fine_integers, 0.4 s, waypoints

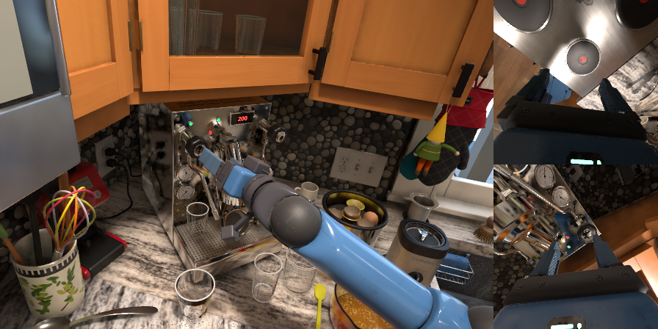R 687 -403 1234, 76 -65 -6, 59 65 47, 63. L 680 217 1152, 7 -1 -100, 55 -84 5, 94. Camera 520 135 1544, 18 -86 -48, -96 -26 10
68750,-40307,123361,9207,13444,-1668,6347,67998,21700,115195,29784,8870,915,9400

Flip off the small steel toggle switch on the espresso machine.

64408,-43948,121339,10652,13604,1349,0,68078,21614,115192,29790,8874,929,9400
